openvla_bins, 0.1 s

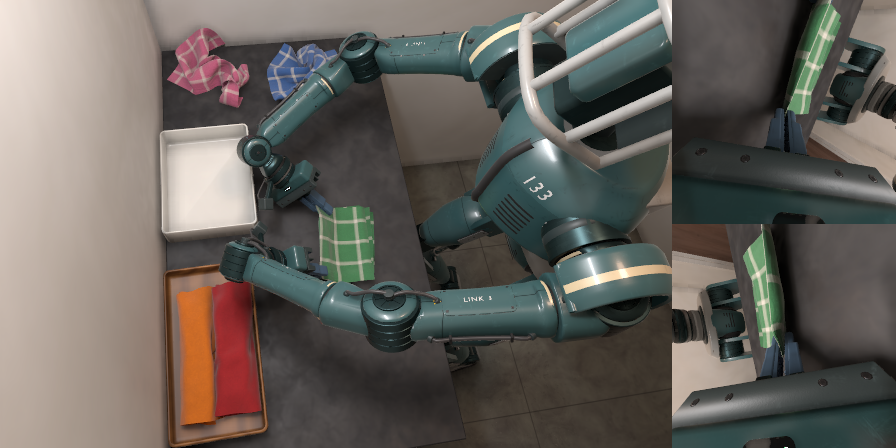R -24 -30 1156, 69 57 44, -70 39 60, 5. L -33 99 1076, 67 16 73, 72 -38 -58, 3. Camera 1063, 6 -42 -91

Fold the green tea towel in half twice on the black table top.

128 128 128 128 128 128 9 126 129 131 126 126 129 0
